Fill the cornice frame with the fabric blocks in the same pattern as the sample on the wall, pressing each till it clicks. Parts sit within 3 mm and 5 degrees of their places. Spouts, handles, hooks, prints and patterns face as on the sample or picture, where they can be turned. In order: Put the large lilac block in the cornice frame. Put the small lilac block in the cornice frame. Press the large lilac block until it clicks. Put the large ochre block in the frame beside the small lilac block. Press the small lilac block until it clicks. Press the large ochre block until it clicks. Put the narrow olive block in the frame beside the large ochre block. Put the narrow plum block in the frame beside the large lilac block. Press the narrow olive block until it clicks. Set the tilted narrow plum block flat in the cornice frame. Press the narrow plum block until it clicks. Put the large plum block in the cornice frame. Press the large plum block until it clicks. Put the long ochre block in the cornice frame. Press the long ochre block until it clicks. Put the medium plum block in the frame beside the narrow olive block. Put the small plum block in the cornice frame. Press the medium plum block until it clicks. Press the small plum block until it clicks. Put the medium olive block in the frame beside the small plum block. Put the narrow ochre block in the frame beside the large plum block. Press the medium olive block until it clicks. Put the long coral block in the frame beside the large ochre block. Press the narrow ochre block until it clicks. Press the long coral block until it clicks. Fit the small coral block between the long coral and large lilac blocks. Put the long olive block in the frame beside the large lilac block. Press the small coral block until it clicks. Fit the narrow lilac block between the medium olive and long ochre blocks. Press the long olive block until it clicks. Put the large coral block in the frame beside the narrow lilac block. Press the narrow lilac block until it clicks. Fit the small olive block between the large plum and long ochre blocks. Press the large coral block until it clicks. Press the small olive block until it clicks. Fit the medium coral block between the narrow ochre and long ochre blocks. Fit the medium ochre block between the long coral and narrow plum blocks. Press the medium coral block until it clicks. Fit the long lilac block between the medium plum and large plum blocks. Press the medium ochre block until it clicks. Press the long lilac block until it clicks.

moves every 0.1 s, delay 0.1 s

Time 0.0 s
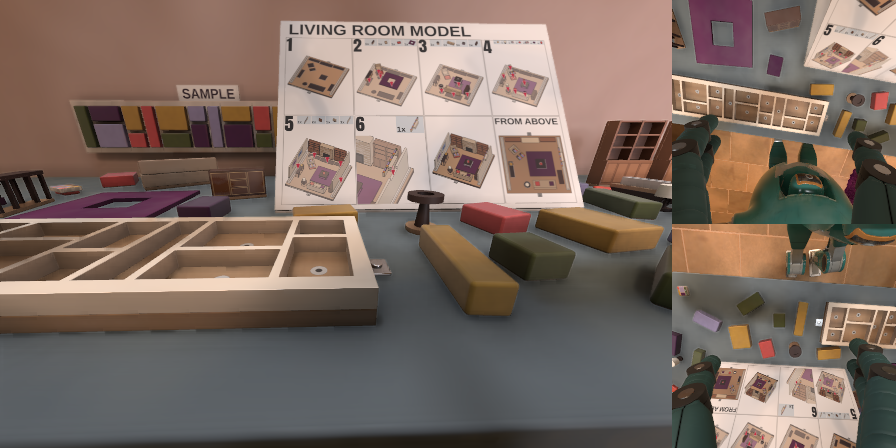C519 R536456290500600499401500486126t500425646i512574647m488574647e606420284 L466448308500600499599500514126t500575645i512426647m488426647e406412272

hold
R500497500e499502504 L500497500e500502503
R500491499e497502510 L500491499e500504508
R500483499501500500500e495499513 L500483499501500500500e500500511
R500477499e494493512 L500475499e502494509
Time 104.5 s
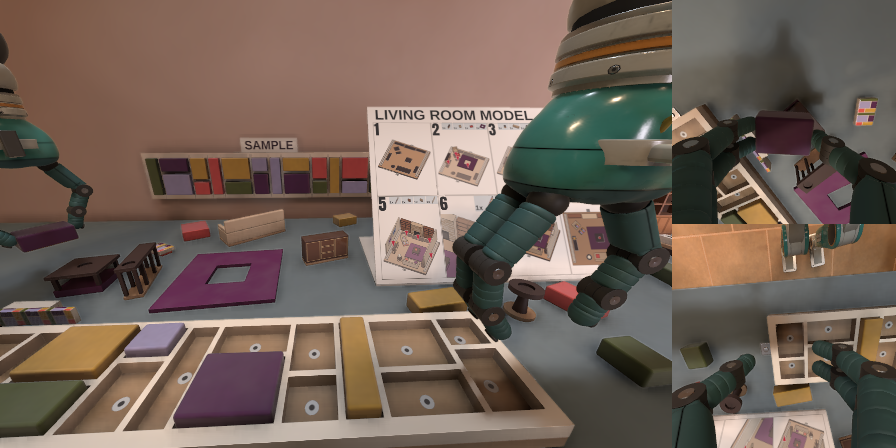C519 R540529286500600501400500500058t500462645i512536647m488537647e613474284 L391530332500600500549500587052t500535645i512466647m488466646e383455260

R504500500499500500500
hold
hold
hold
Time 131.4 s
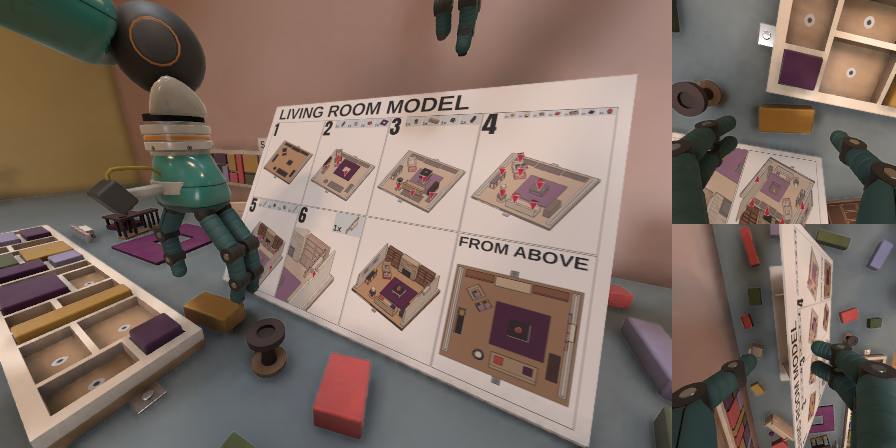C519 R540468335499600500445499416055t500464645i512535647m488535647e592434290 L459540315500600500408500539096t500557646i512444646m488444646e403451276

R550501520500501499500
R542500516
R532499513
R524500509
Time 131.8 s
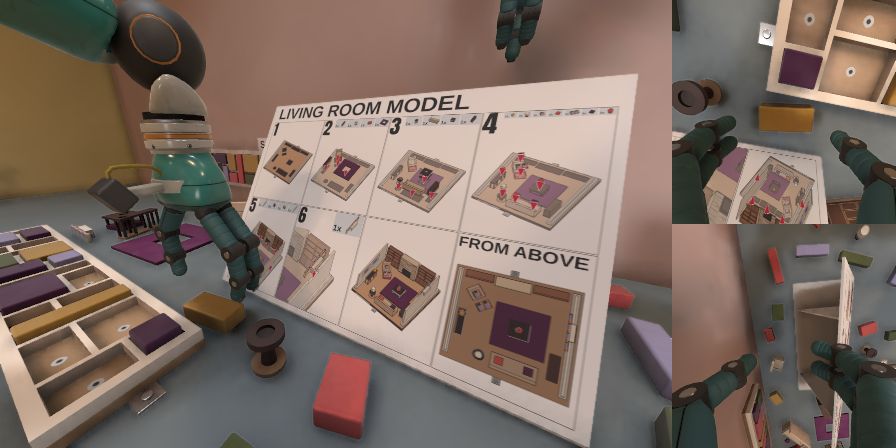C519 R560468343499600500445499417055t500464645i512535647m488535647e600437286 L459540315500600500408500539096t500557646i512444646m488444646e403451276

R513500505
R504500502
hold
hold
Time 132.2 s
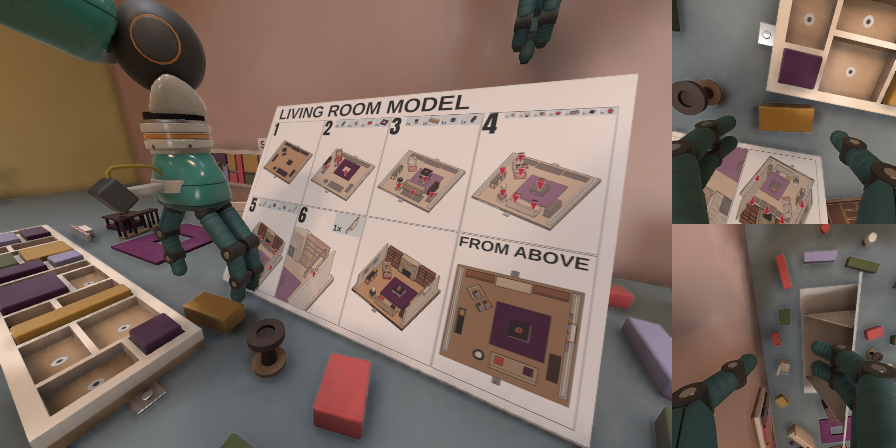C519 R565468344499600500445500417055t500464645i512535647m488535647e601437286 L459540315500600500408500539096t500557646i512444646m488444646e403451276

hold
Re500495498
Re501490496
Re500486494
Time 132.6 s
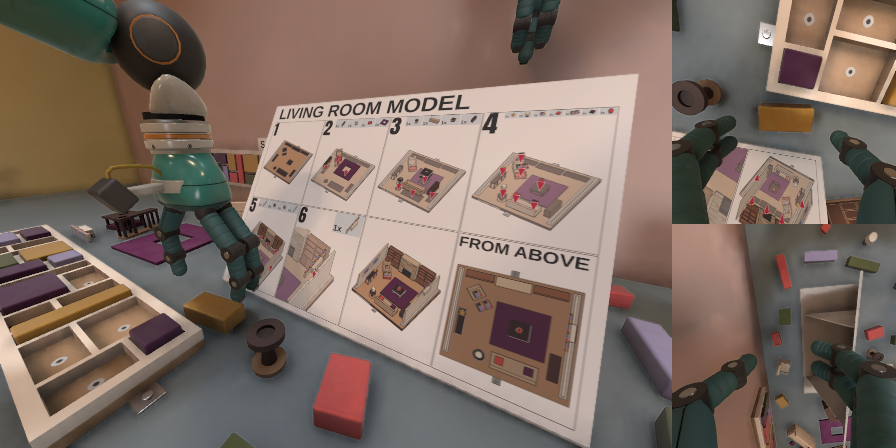C519 R565468345500600500444500417055t500464645i512535647m488535647e601437285 L459540315500600500408500539096t500557646i512444646m488444646e403451276

Re498484493 Le501499500
R501499500e497483493
Re496484494
Re497484492
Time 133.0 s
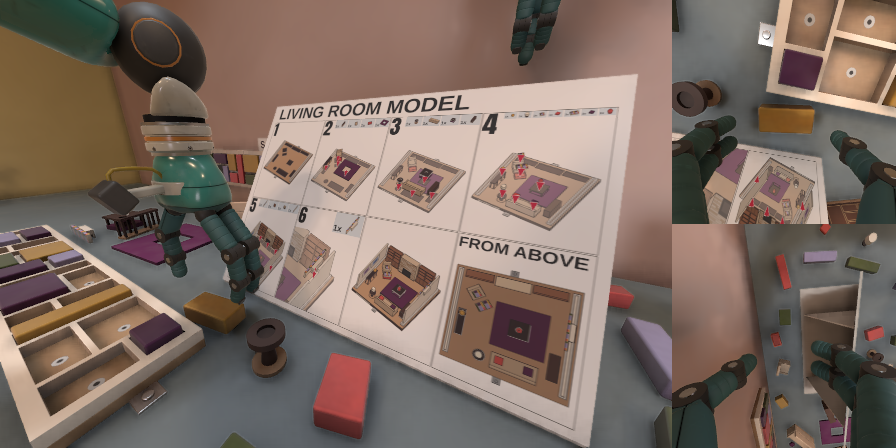C519 R565468345500600500444500417055t500464645i512535647m488535647e600430283 L459540315500600500408500539096t500557646i512444646m488444646e403451276

Re495482492
Re494484493
Re493484493
R501500500e492483493
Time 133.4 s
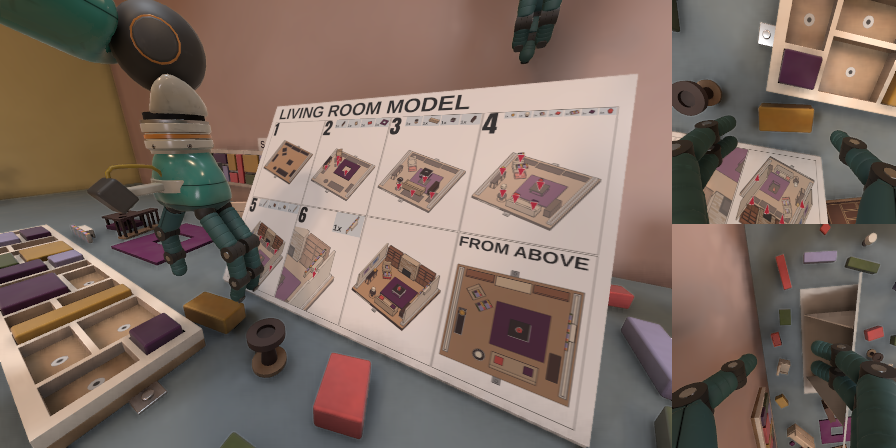C519 R565468344499600500444500417055t500464645i512535647m488535647e598423279 L459540315500600500408500539096t500557646i512444646m488444646e403451276

R501500500500500499500e491484493
Re490484493
R500500500e489485494
Re488485493
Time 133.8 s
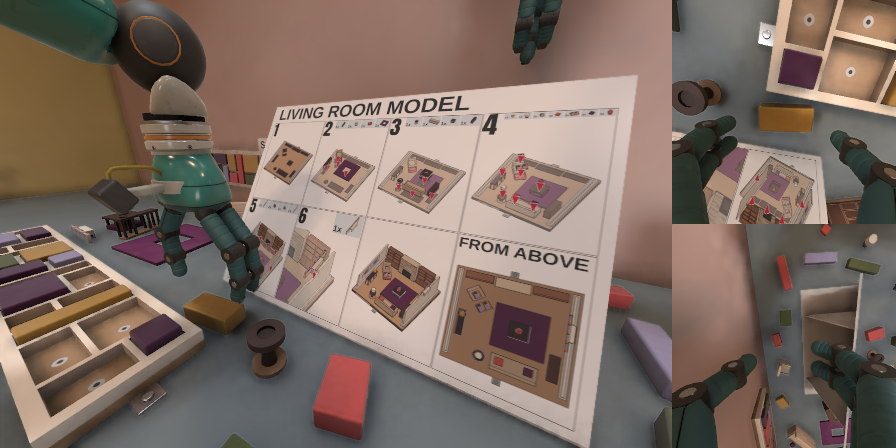C519 R565468344500600500444500417055t500464645i512535647m488535647e595416277 L459540315500600500408500539096t500557646i512444646m488444646e403451276

R501500500e487485493
Re486485493
R500498500e485486494
Re491493497
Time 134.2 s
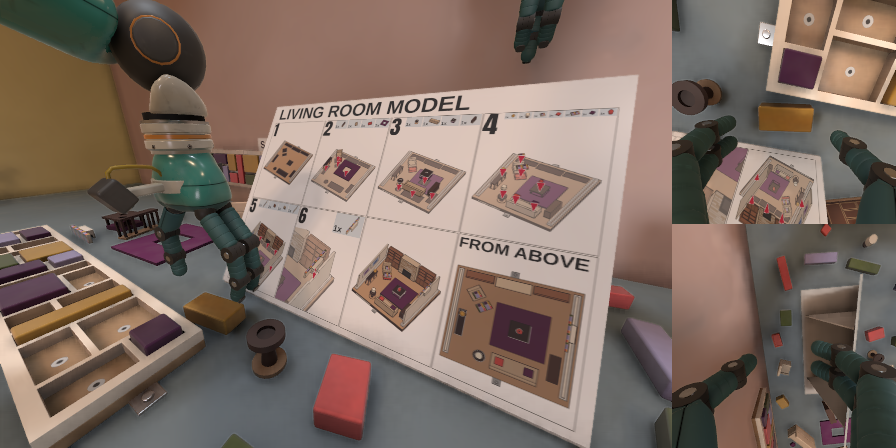C519 R565468344500600500444500417055t500464645i512535647m488535647e589410274 L459540315500600500408500539096t500557646i512444646m488444646e403451276

R500500500
hold
hold
hold
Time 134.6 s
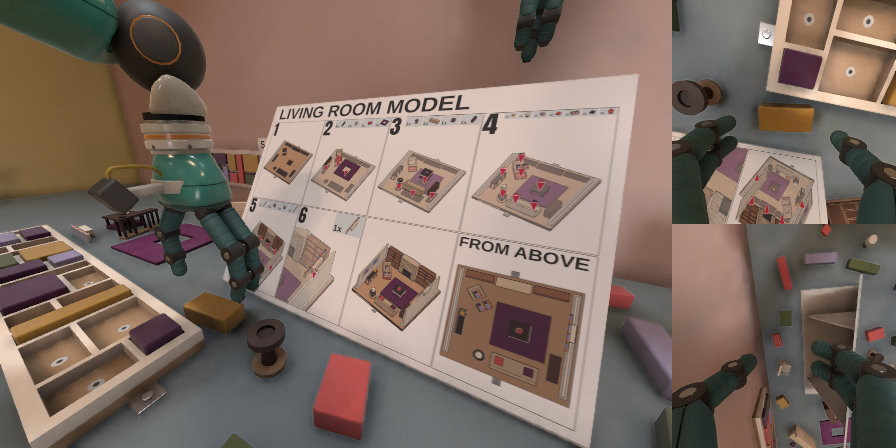C519 R565468344500600500444500417055t500464645i512535647m488535647e587408273 L459540315500600500408500539096t500557646i512444646m488444646e403451276

R499514498e508505501 L498512500500499500500t500495500i500506500m500506500
R498530497e516513504 L497523499
R498544498e521521507 L498525499500499500500i500506500m500506500
R498552498e523527510 L500519501i500506500m500506500
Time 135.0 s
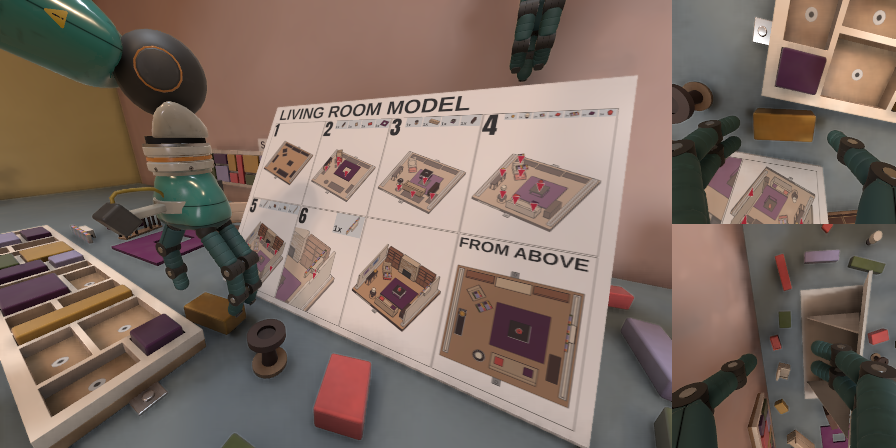C519 R565476344500600500444500417055t500464645i512535647m488535647e590410274 L459546314500600500408500539087t500553646i512449646m488449646e403454276

R498557498e523532512 L500511501t500499500i500506500m500506500
R499561499e521537514 L500505500t500498499i500506500m500506500
R500562500e517539515 Lt500497499i500506500m500506500
R500561500e509532514 Lt500496500i500505500m500505500
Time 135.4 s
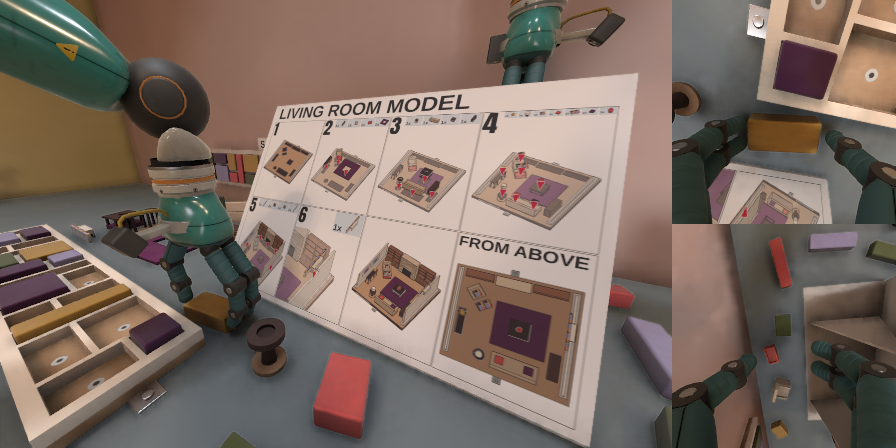C519 R564501343501600500444500417055t500464645i512535647m488535647e599424280 L459550315500600500408500538079t500551645i512455646m488455646e404457277

R500558500e501522512 Lt500496500i500505500m500505500
R499555500 Lt500496500i500505500m500505500
R500549499 Lt500496500i500505500m500505500
R500541500e501523509 Lt500499500i500501500m500501500
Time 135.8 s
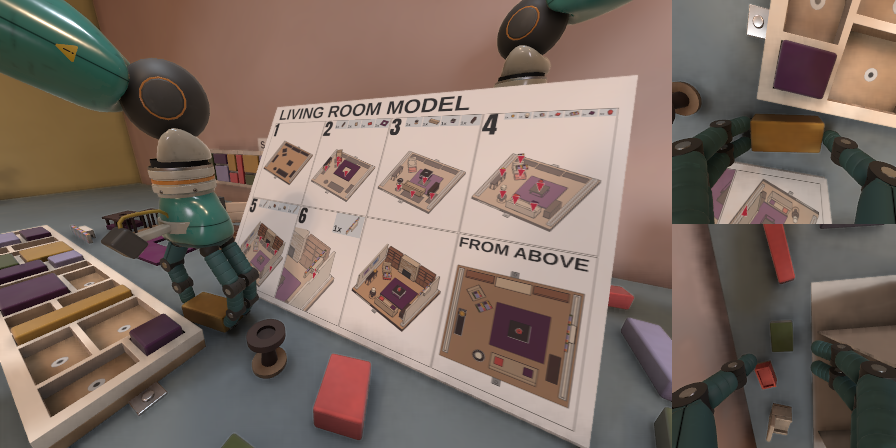C519 R564526343501600500444500417055t500464645i512535647m488535647e600436286 L459550315500600500408500538071t500547645i512460646m488460646e404457277

R500530500 Lt500493500i500505500m500505500
R500522500 Lt500487499i500509499m500509499
R500511500 L500500500t500483499i500512499m500512499
Li500512499
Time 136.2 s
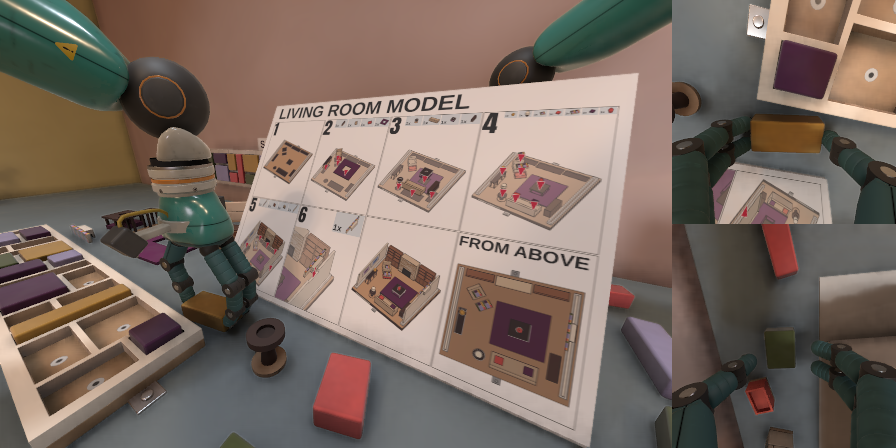C519 R564538343501600500444500417055t500464645i512535647m488535647e600443289 L459550315500600500408500538069t500546645i512460646m488460646e404457277

Lt500483498i500514498m500514498
hold
R500502500
R502512501500500501500
R504522502
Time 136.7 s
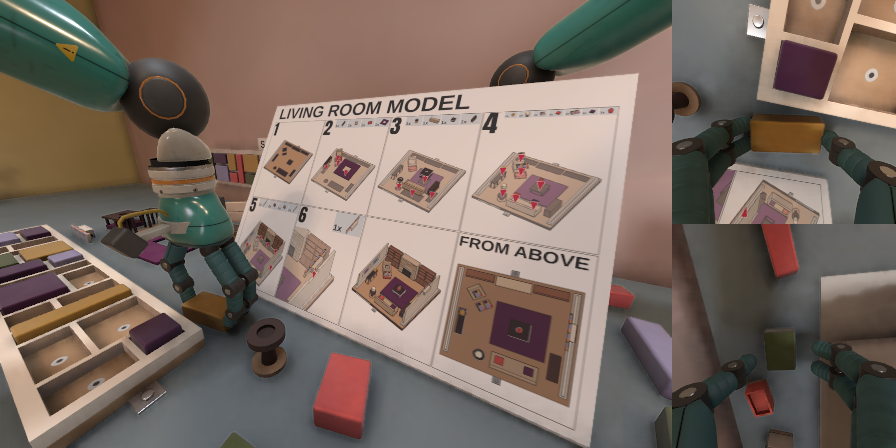C519 R564539343501600500444500417055t500464645i512535647m488535647e600444289 L459550315500600500408500538068t500546645i512461646m488461646e404457277

R503523502
R501519501
R500511500
R500505500
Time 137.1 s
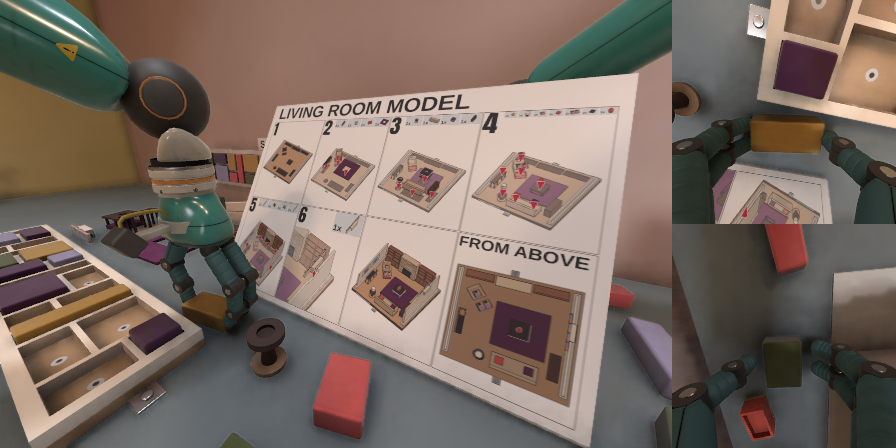C519 R565548344500600500443500417055t500464645i512535647m488535647e599449291 L459550315500600500408500538068t500546645i512461646m488461646e404457277

hold
hold
hold
Rt500508500i500492500m500491500
Rt500512500i500488500m500488500
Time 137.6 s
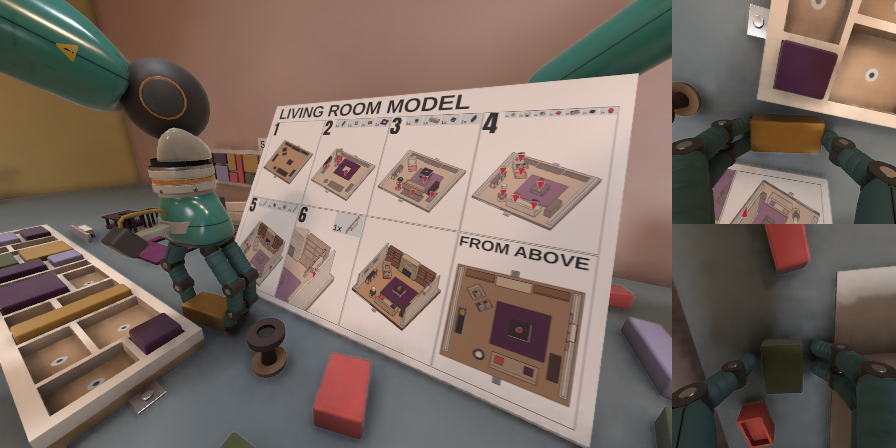C519 R565549344500600500443500418054t500464645i512535647m488535647e599450291 L459550315500600500408500538068t500545645i512461646m488461646e404457277

Rt500512500i500488500m500487500
Rt500502499i500499499m500498499
Rt500506498i500496498m500495498
Rt500513496i500491497m500491497
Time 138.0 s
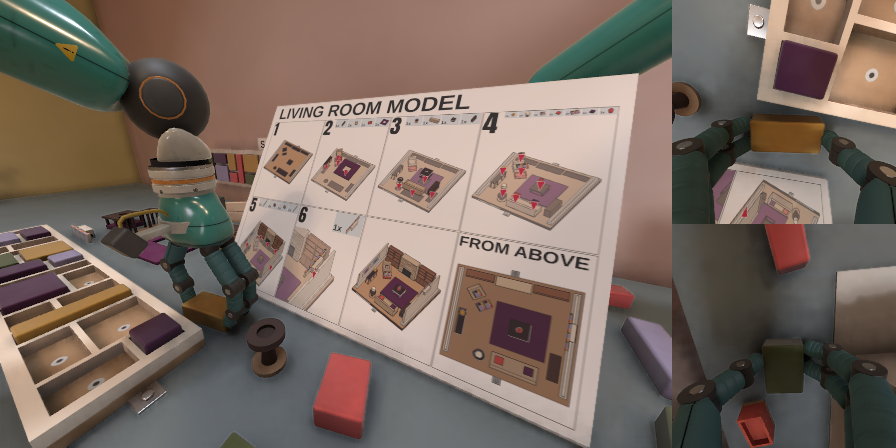C519 R565549344500600500443500418039t500471646i512528647m488527647e599450291 L459550315500600500408500538068t500545645i512461646m488461646e404457277

Rt500515496i500489498m500489497
hold
Rt500515496i500488498m500488497
Ri500488497
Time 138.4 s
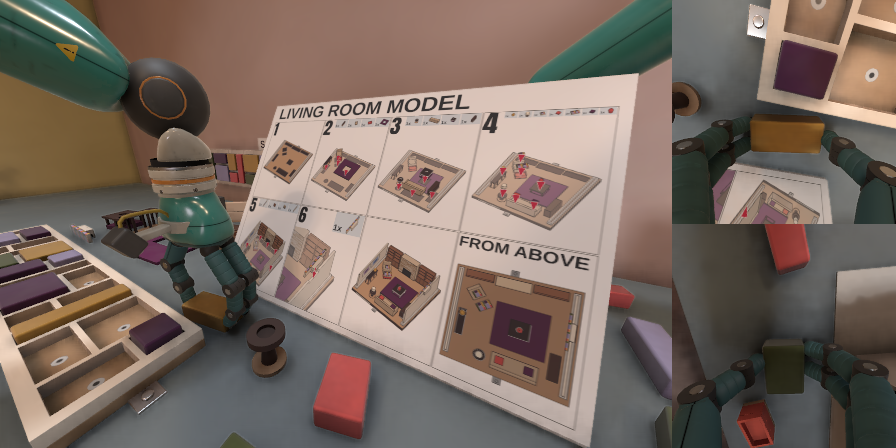C519 R565549344500600500443500418037t500473645i512527646m488526646e599450291 L459550315500600500408500538068t500545645i512461646m488461646e404457277

hold
hold
R500491500e499491498
R500480500
R500465500500501500500
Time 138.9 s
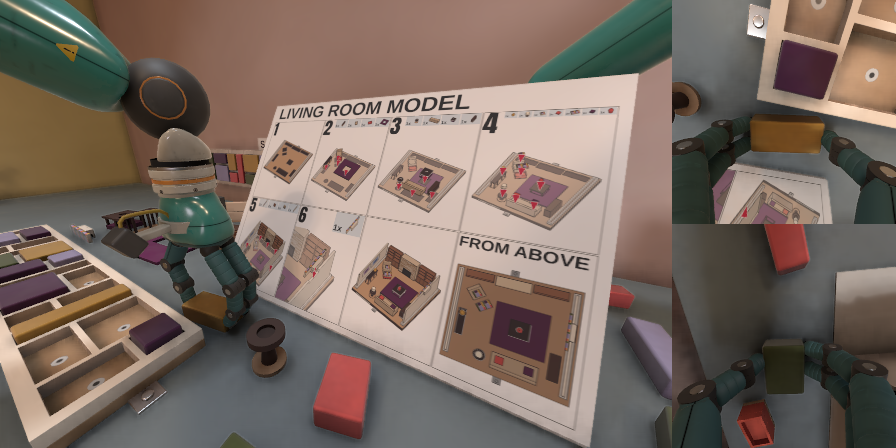C519 R565549344500600500443500418036t500473645i512527646m488526646e599449291 L459550315500600500408500538068t500545645i512461646m488461646e404457277

R500454500
R500444501e506475487
R501440500e505473486
R500437500
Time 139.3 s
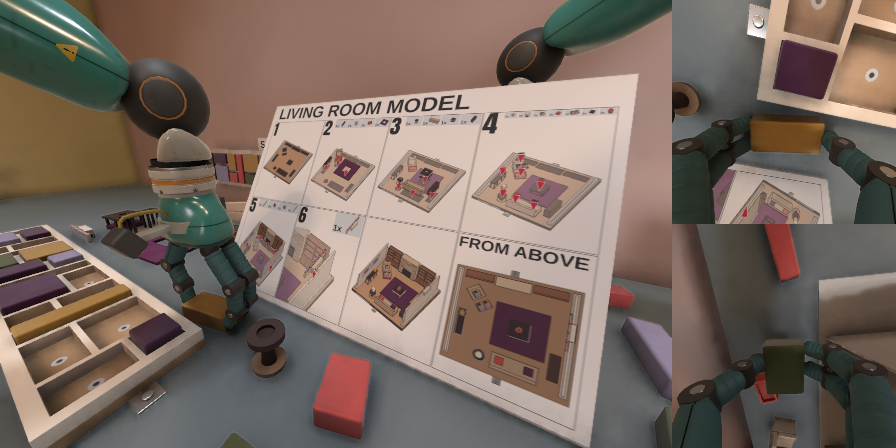C519 R565529344500600500443500418036t500473645i512527646m488526646e602440286 L459550315500600500408500538068t500545645i512461646m488461646e404457277

R500438500
R500437501e499479489
R500438500e497480490
R500438500e495481491
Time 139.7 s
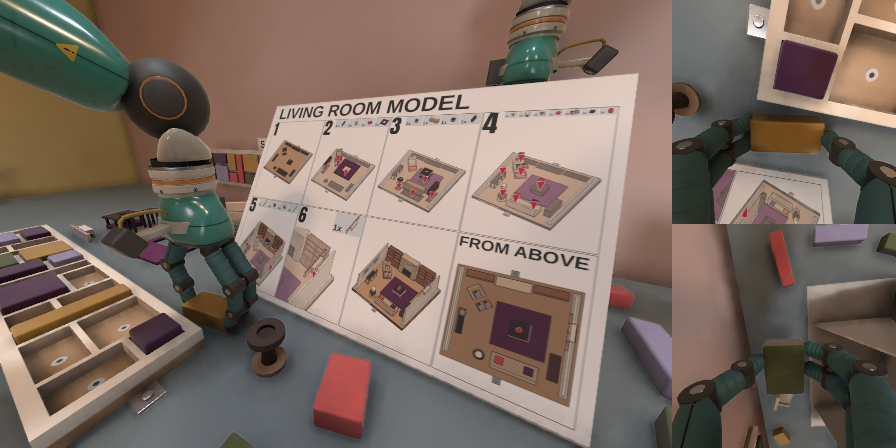C519 R566502344499600500443500418036t500473645i512527646m488526646e603430281 L459550315500600500408500538068t500545645i512461646m488461646e404457277

R500440500500501499500e491482495
R500445501e490484496
R499456500e490487498
R500475500
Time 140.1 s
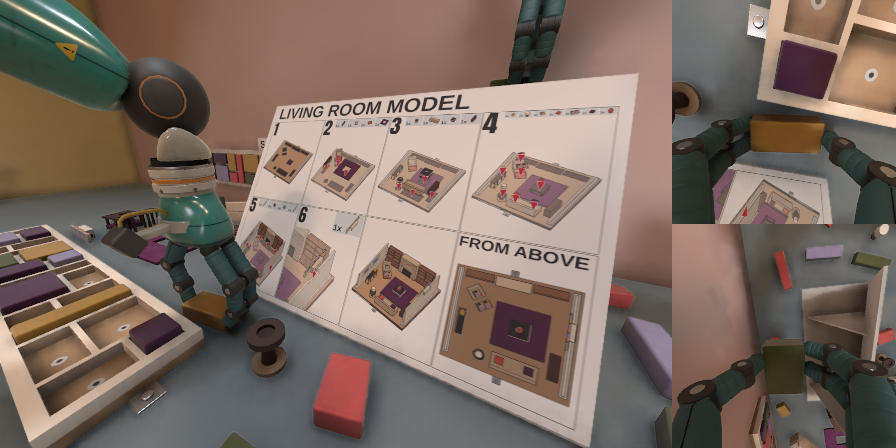C519 R566478344500600501443500418036t500473645i512527646m488526646e600423278 L459550315500600500408500538068t500545645i512461646m488461646e404457277

hold
hold
hold
hold
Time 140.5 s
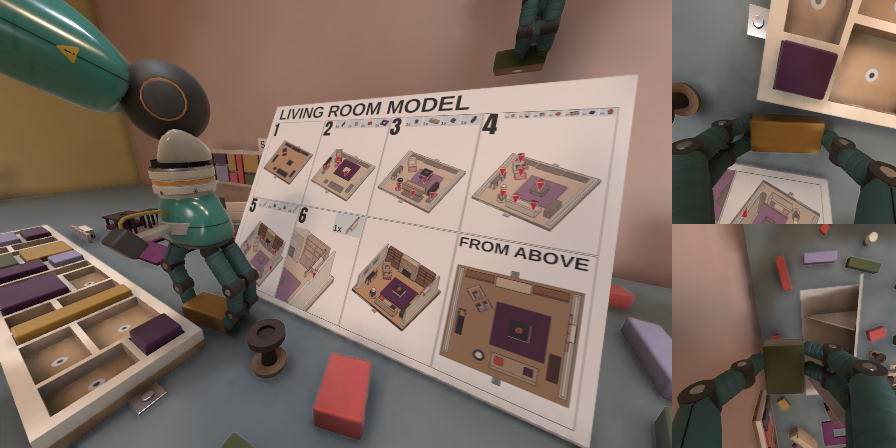C519 R566470344500600500443500418036t500473645i512527646m488526646e599421278 L459550315500600500408500538068t500545645i512461646m488461646e404457277

hold
R483500493500504501500 L500484500
R465500484500508501500 L497468501
R452499477500512500500e487487498 L485460504500501500500
R445500474500514500500e481485500 L470463507500503500500
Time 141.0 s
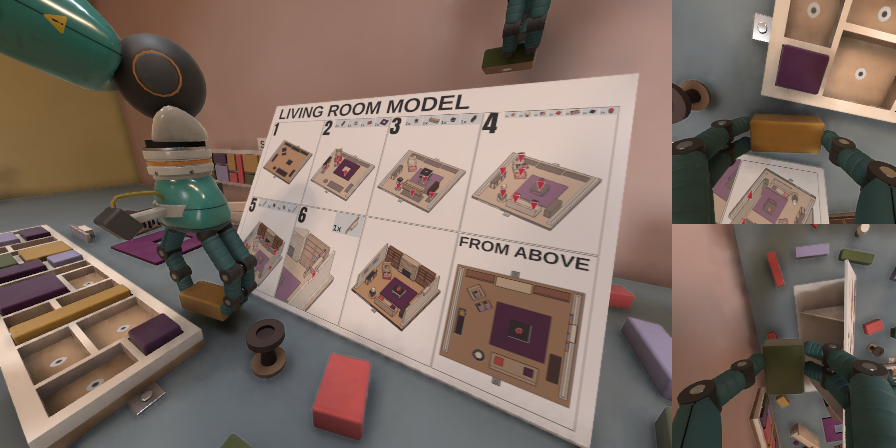C520 R558470341499600500438500421036t500473645i512527646m488526646e597420277 L458543315500600500408500538068t500545645i512461646m488461646e403453276

R441499473500514500500e477485501 L456473512500504500500
R441500473500515501500e473485502 L447485515500504500500
R441500473500515501500e469485502 L443494516499504500500
R441500472500515501500e467486502 L443497515500504500500
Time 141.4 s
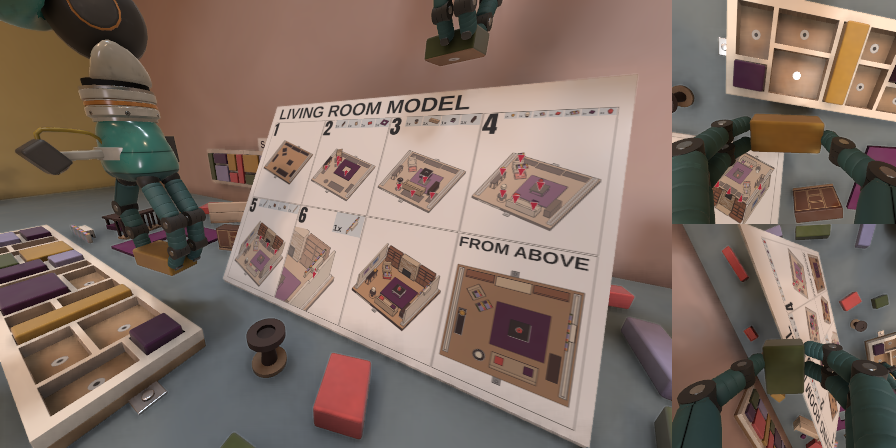C519 R534469329500600500423500436036t500473645i512527646m488526646e588413278 L441532319500600500410500543068t500545645i512461646m488461646e393448268

R441499472500515501500e465489503 L444499515500504500500
R441500473500515501500e464495506 L445500515500505501500
R441501473500514501500e460496505 L452501513500504501500
R441500473500514501500e459498504 L459499512501503501500
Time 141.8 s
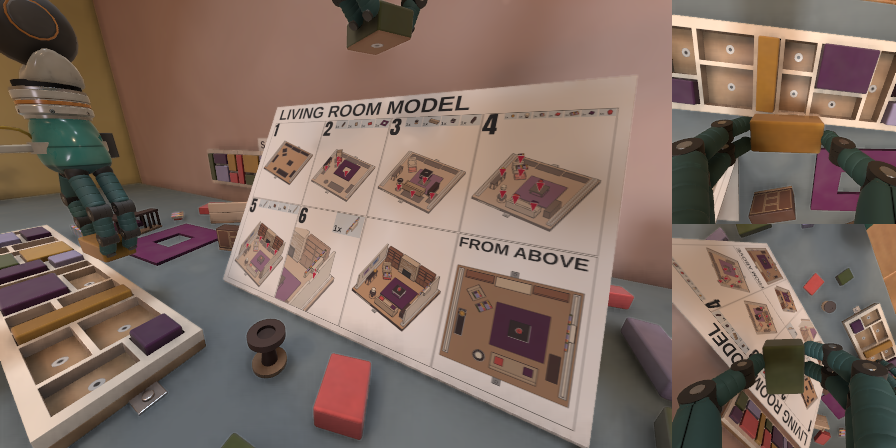C519 R508470317500600500411500455036t500473645i512527646m488526646e572409280 L417531326501600499413501549068t500545645i512461646m488461646e386450262

R441499472500515501500e456500502 L468500508500503501500
R442500472500515501500e455505503 L476500506500502500500
R442500473500515501500 L487499504
R441499473500515501500e450508497
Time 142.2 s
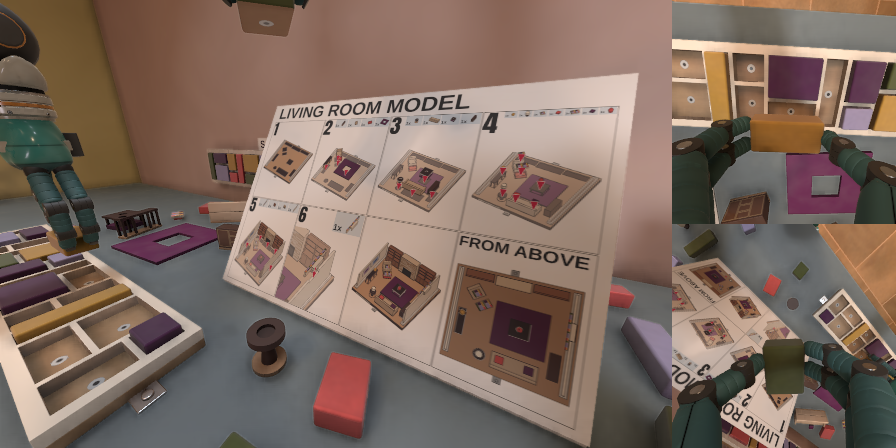C519 R483469306500600500403500475036t500473645i512527646m488526646e553408281 L402531330501600499415501552068t500545645i512461646m488461646e384452261

R441500472500515501500e447508492 L500500500
R443505473500514501500e448512490 L500501500500500501500
R451520477500514501500e456518494
R461540482500515501500e464522498
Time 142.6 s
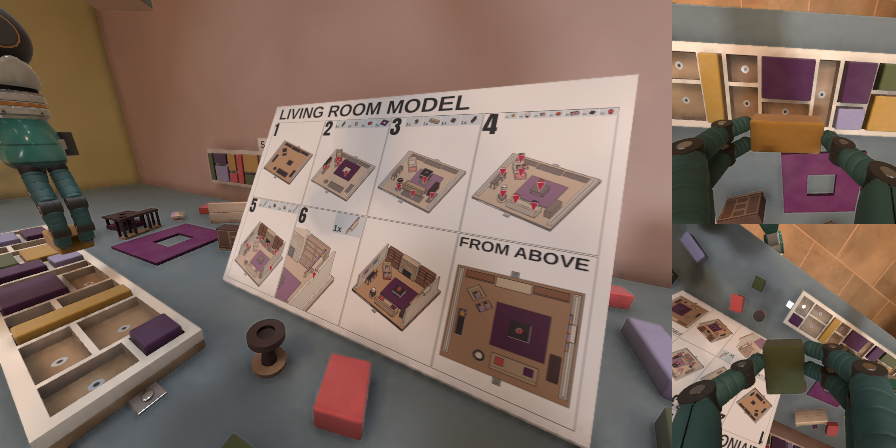C519 R458470294500600500400500496036t500473645i512527646m488526646e530412278 L401531330500600500415500552068t500545645i512461646m488461646e384452261

R474552488500515501500e474521501
R484560492500514501500e481521504
R490563495500514501500e485522506
R493563497500514501500e487523507
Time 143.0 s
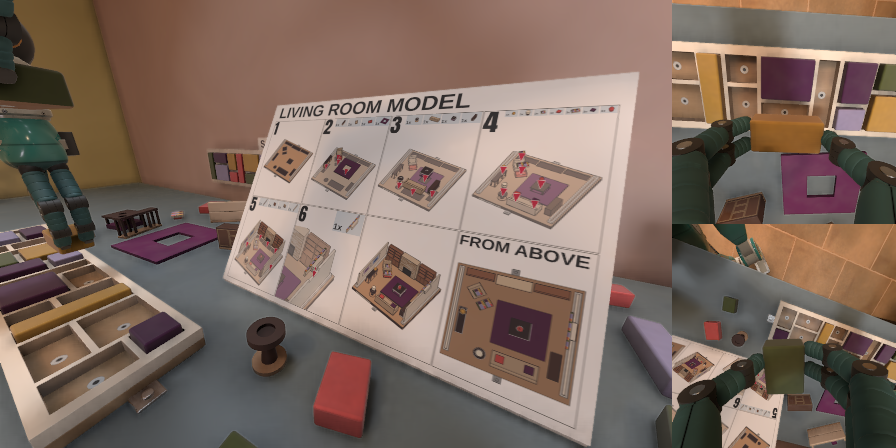C519 R445490288500600500402500519036t500473645i512527646m488526646e518421278 L401530330500600500415500552068t500545645i512461646m488461646e384452261

R496564498500514501500e487525506
R498563498500514501500e487527506
R498556499500512501500e487525503
R499547499500510500500
